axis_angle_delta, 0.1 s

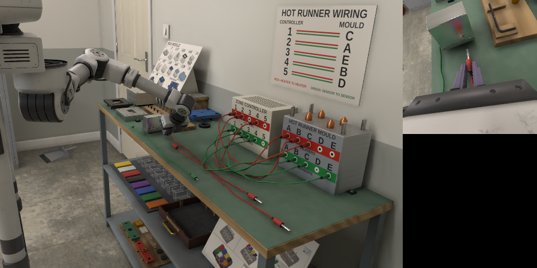R 736 301 28, 0 72 -70, 100 0 -1, 13. Base. Camera 147 -995 505, 48 82 -32, 87 -50 3

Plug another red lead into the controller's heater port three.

position: -0.3 -0.8 3.2; rotation: 0.01 0.00 -1.00 3.0; gripper: 0.0
base: 0.0 0.0 0.0
